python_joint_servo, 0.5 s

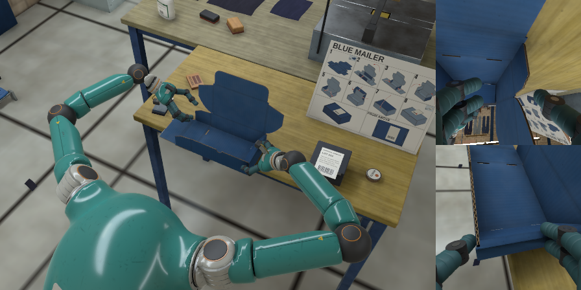R joints 119 88 -84 118 114 -33 49, 536 -103 862, 28 70 -66, 96 -14 26, 76, tips 0 -46 146, 12 45 146, -12 50 146. L joints 82 79 -36 92 -57 61 39, 606 194 882, 25 -77 -59, 96 26 6, 59, tips 0 38 145, 12 -38 146, -12 -37 147. Torso joints 296. Base. Camera -269 -468 1976, 55 34 -77, 52 -86 -1
right.servo_j([2.070, 1.533, -1.475, 2.064, 1.997, -0.582, 0.849])
right.gripper.move(0.076)
right.move_thumb(0.000, -0.046, 0.146)
right.move_index(0.012, 0.045, 0.146)
right.move_middle(-0.012, 0.050, 0.146)
left.servo_j([1.439, 1.385, -0.622, 1.614, -1.004, 1.062, 0.679])
left.gripper.move(0.059)
left.move_thumb(0.000, 0.038, 0.145)
left.move_index(0.012, -0.038, 0.146)
left.move_middle(-0.012, -0.037, 0.147)
torso.move(0.296)
base.move(0.000, 0.000, 0.000)

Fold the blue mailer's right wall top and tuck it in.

right.servo_j([2.055, 1.512, -1.480, 2.039, 2.026, -0.603, 0.831])
right.gripper.move(0.074)
right.move_thumb(0.000, -0.046, 0.145)
right.move_index(0.012, 0.043, 0.146)
right.move_middle(-0.012, 0.047, 0.146)
left.servo_j([1.408, 1.464, -0.614, 1.741, -0.988, 1.034, 0.793])
left.move_thumb(0.000, 0.039, 0.145)
left.move_index(0.012, -0.037, 0.146)
left.move_middle(-0.012, -0.037, 0.146)
